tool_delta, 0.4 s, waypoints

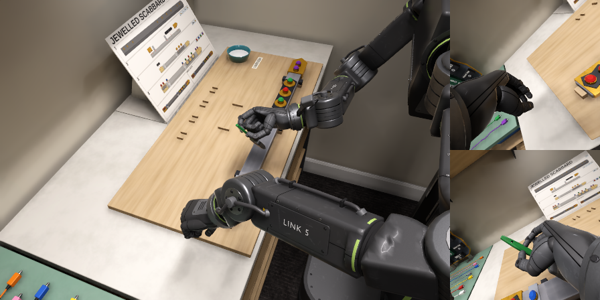R 25 575 612, -74 31 -59, -63 -2 78, 3, tips 16 27 90, 16 48 92, 5 38 53, -9 36 47, -18 35 42. L -59 617 382, 0 100 0, 93 0 -37, 4, tips 13 -31 104, 20 -48 105, 5 -48 105, -8 -34 55, -18 -33 49. Base. Camera 744, -2 71 70, 100 3 0

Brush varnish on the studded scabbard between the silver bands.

R464567418510475495497t501510495i501490494r500500501l501499501 L501500500500500499499t500500500i500500500m500500499r500500500l500500500 B500500500
